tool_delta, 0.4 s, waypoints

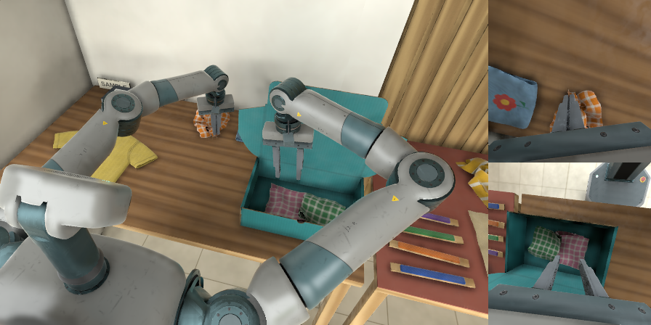R 153 683 650, 13 99 -4, -96 13 23, 48. L -83 817 1000, -2 99 16, -98 1 -21, 2. Base. Camera 840, 2 70 71, 100 -3 0

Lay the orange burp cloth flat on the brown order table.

R501500500500500500500 L607571399519485549498 B500500500
